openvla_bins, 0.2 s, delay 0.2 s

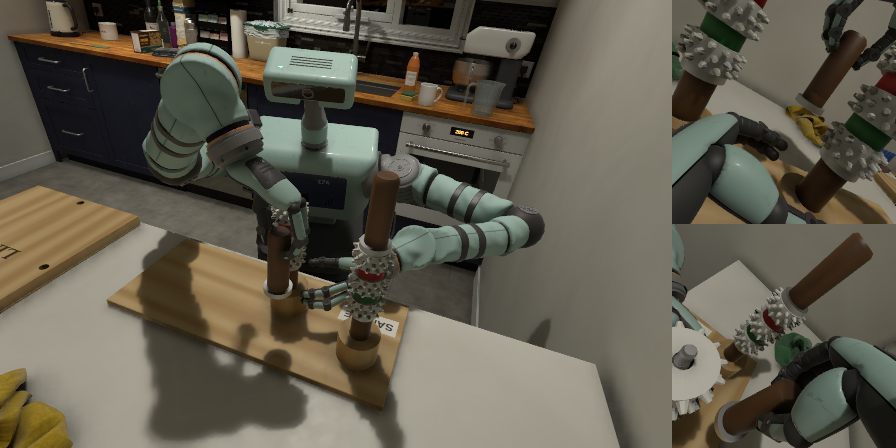R -74 25 466, -10 84 53, 86 34 -38, 22, tips 13 23 104, 18 58 105, 3 57 105. L -41 90 600, -99 3 12, 9 -53 84, 70, tips 13 2 104, 18 -81 105, 4 -80 105. Base. Camera 1360, 8 -84 -54

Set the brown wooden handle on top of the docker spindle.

130 96 120 126 152 144 23 127 127 129 128 129 129 128 128 128 128 128 128 128 128 128 220 128 128 128 128 128 128 128 128 128 128 128 128
